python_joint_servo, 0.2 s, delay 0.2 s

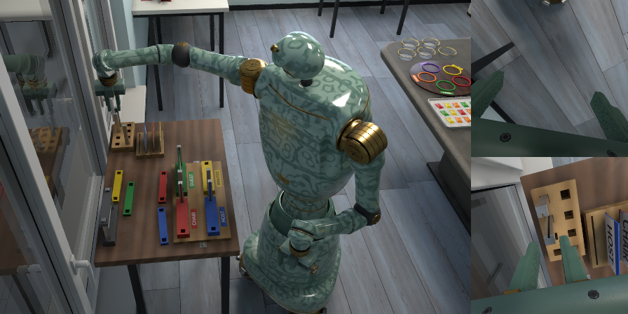R joints 89 78 -73 58 123 -114 -37, 444 -665 929, 0 0 -100, -82 57 0, 26. L joints -3 9 -8 124 61 -139 76, 317 233 685, 0 0 -100, -18 98 0, 110. Torso joints 257. Base. Camera 1097 776 2029, -50 -55 -67, -75 66 2
right.servo_j([1.562, 1.358, -1.279, 1.020, 2.148, -1.993, -0.649])
right.gripper.move(0.026)
left.servo_j([-0.058, 0.160, -0.131, 2.173, 1.056, -2.432, 1.321])
left.gripper.move(0.110)
torso.move(0.257)
base.move(0.000, 0.000, 0.000)

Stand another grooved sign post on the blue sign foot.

right.servo_j([1.527, 1.357, -1.284, 1.026, 2.132, -1.937, -0.671])
